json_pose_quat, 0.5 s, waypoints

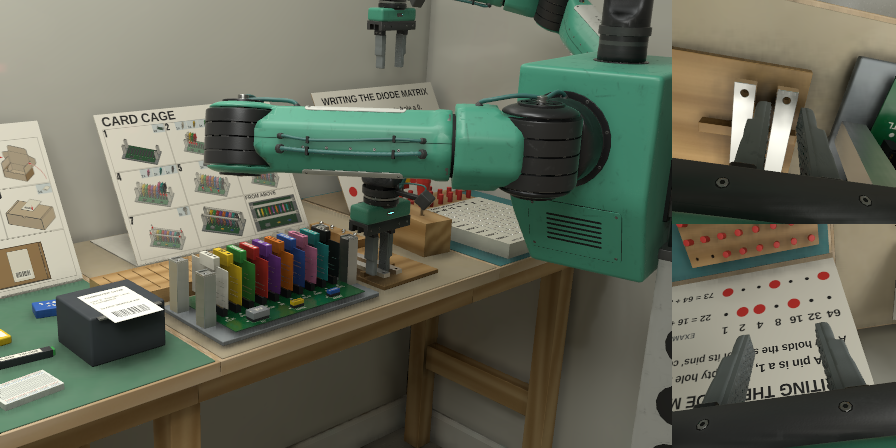R 683 -363 347, 0 0 -100, 21 98 0, 50. L 423 67 33, 0 0 -100, 20 98 0, 22. Base. Camera -333 1298 549, 54 -79 -29, -82 -58 3
{"right": {"position": [0.683, -0.363, 0.347], "rotation": [0.002, -0.106, -0.994, 0.002], "gripper": 0.050}, "left": {"position": [0.423, 0.067, 0.033], "rotation": [0.001, 0.102, 0.995, -0.001], "gripper": 0.022}, "base": [0.000, 0.000, 0.000]}

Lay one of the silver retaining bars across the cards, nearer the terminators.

{"right": {"rotation": [0.000, -0.102, -0.995, -0.001]}, "left": {"position": [0.423, 0.067, 0.040], "rotation": [0.002, 0.098, 0.995, -0.001], "gripper": 0.000}, "base": [0.000, 0.000, -0.001]}
